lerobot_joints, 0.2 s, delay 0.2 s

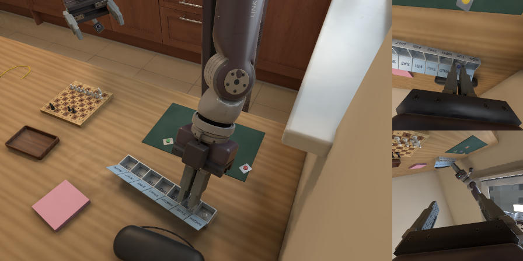R joints 15 55 39 97 -81 -88 -6, 408 -54 169, 39 92 -7, -91 40 9, 94. L joints 21 65 16 75 -64 -10 48, 594 357 47, 50 3 -86, -6 100 0, 10. Torso joints 788. Camera 794 519 500, -54 -40 -74, -59 81 0
{"right_j1.pos": 15.1, "right_j2.pos": 54.7, "right_j3.pos": 38.9, "right_j4.pos": 97.4, "right_j5.pos": -81.4, "right_j6.pos": -87.6, "right_j7.pos": -6.0, "right_grip.pos": 100, "left_j1.pos": 21.1, "left_j2.pos": 64.5, "left_j3.pos": 15.8, "left_j4.pos": 74.9, "left_j5.pos": -63.6, "left_j6.pos": -10.1, "left_j7.pos": 48.1, "left_grip.pos": 11, "t1.pos": 788.2}

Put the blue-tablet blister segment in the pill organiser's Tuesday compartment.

{"right_j1.pos": 15.1, "right_j2.pos": 54.7, "right_j3.pos": 38.9, "right_j4.pos": 97.4, "right_j5.pos": -81.5, "right_j6.pos": -87.6, "right_j7.pos": -6.0, "right_grip.pos": 100, "left_j1.pos": 20.9, "left_j2.pos": 67.0, "left_j3.pos": 14.8, "left_j4.pos": 73.4, "left_j5.pos": -64.0, "left_j6.pos": -9.9, "left_j7.pos": 48.7, "left_grip.pos": 27, "t1.pos": 788.2}
